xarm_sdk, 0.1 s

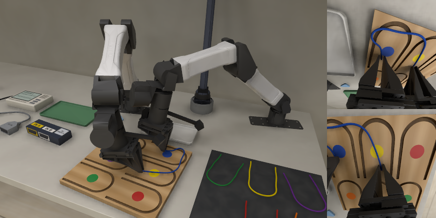R 440 -164 28, 1 20 -98, 100 -7 -1, 10. L 334 -112 29, 5 -18 -98, 98 -18 9, 11. Camera 945 -10 522, -86 -15 -49, -17 99 0
right.set_servo_cartesian([440.4, -163.5, 28.1, -179.7, -11.5, 86.0])
right.set_gripper_position(109)
left.set_servo_cartesian([333.8, -111.8, 28.5, 175.0, 9.9, 78.8])
left.set_gripper_position(125)

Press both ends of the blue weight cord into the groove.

right.set_servo_cartesian([441.9, -163.2, 28.2, -180.0, -11.7, 86.1])
right.set_gripper_position(0)
left.set_servo_cartesian([331.9, -111.6, 28.1, 175.4, 9.9, 78.9])
left.set_gripper_position(0)
